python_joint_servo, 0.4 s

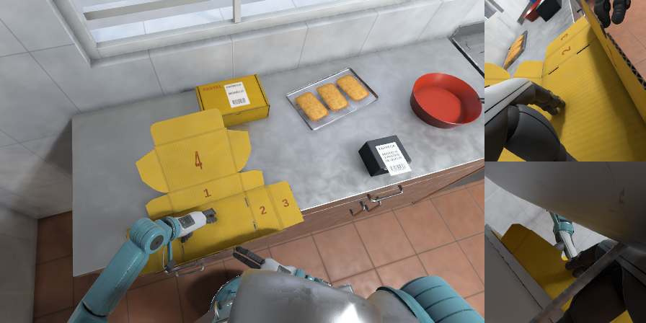R joints -32 26 -35 116 -18 12 15, 224 -14 920, 52 54 -66, 45 49 75, 96, tips 15 -12 123, 21 106 124, 3 106 126. L joints 20 39 -42 115 54 -61 -23, 362 115 914, 3 -2 -100, -38 93 -4, 96, tips 15 11 123, 22 -106 124, 3 -108 125. Torso joints 418. Base. Camera 147 39 1777, 43 -13 -89, -26 -97 1
right.servo_j([-0.550, 0.457, -0.614, 2.025, -0.317, 0.215, 0.269])
right.gripper.move(0.096)
right.move_thumb(0.015, -0.012, 0.123)
right.move_index(0.021, 0.106, 0.124)
right.move_middle(0.003, 0.106, 0.126)
left.servo_j([0.342, 0.683, -0.728, 2.002, 0.936, -1.066, -0.405])
left.gripper.move(0.096)
left.move_thumb(0.015, 0.011, 0.123)
left.move_index(0.022, -0.106, 0.124)
left.move_middle(0.003, -0.108, 0.125)
torso.move(0.418)
base.move(0.000, 0.000, 0.000)

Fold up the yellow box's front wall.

right.servo_j([-0.355, 0.491, -0.669, 1.998, -0.264, 0.096, 0.354])
right.move_thumb(0.015, -0.013, 0.123)
right.move_index(0.021, 0.106, 0.125)
right.move_middle(0.002, 0.112, 0.124)
left.servo_j([0.342, 0.673, -0.748, 1.969, 0.936, -1.077, -0.419])
left.move_thumb(0.017, 0.013, 0.122)
left.move_index(0.021, -0.107, 0.124)
left.move_middle(0.008, -0.105, 0.127)
